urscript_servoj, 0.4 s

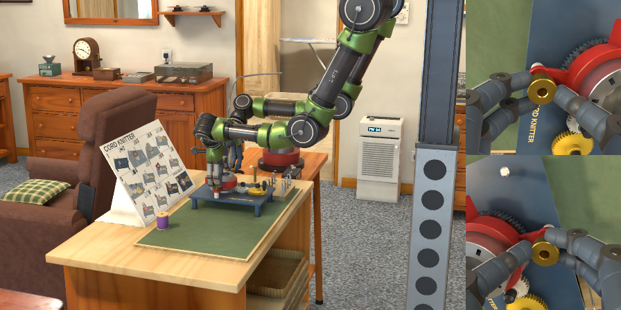R joints -4 16 76 45 -79 102, 592 -97 116, 3 12 -99, -22 -97 -12, 14, tips 0 -17 143, 12 10 144, -12 18 146. L joints -8 19 72 46 -82 99, 584 52 116, 0 -12 -99, 7 -99 12, 14, tips 0 17 145, 12 -18 147, -12 -10 145. Torso joints 804. Base. Camera -162 1936 795, 33 -90 -28, -94 -34 -1
servoj([-0.0627, 0.2877, 1.3187, 0.7930, -1.3838, 1.7860]) # right
rq_move(227) # right
set_thumb([0.000, -0.017, 0.143]) # right
set_index([0.012, 0.010, 0.144]) # right
set_middle([-0.012, 0.018, 0.146]) # right
servoj([-0.1429, 0.3292, 1.2579, 0.8054, -1.4314, 1.7288]) # left
rq_move(228) # left
set_thumb([0.000, 0.017, 0.145]) # left
set_index([0.012, -0.018, 0.147]) # left
set_middle([-0.012, -0.010, 0.145]) # left
set_torso([0.804])
set_base([0.000, 0.000, 0.0000])

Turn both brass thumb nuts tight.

servoj([-0.1365, 0.1455, 1.5072, 0.5267, -0.9901, 2.3954]) # right
rq_move(254) # right
set_thumb([0.000, 0.006, 0.132]) # right
set_index([0.012, -0.005, 0.137]) # right
set_middle([-0.012, -0.005, 0.136]) # right
servoj([-0.1498, 0.5407, 0.9273, 0.7666, -1.7791, 1.2152]) # left
rq_move(254) # left
set_thumb([0.000, -0.011, 0.131]) # left
set_index([0.012, 0.006, 0.137]) # left
set_middle([-0.012, 0.003, 0.138]) # left
set_base([0.000, 0.000, -0.0002])
